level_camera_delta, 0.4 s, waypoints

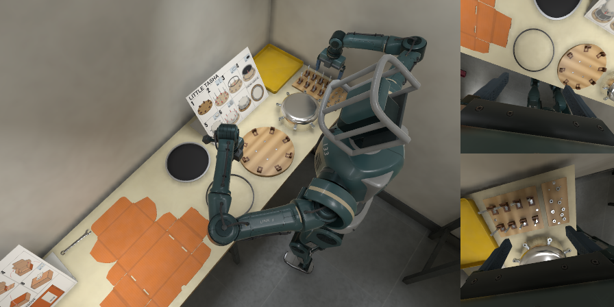R 410 1212 1103, 0 100 -1, 75 -1 -66, 110. L -61 1058 540, 0 100 0, 53 0 85, 110. Base. Camera 1381, -6 88 48, 100 6 0

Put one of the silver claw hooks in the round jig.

R500534501 L496538498500503500500 B500500500
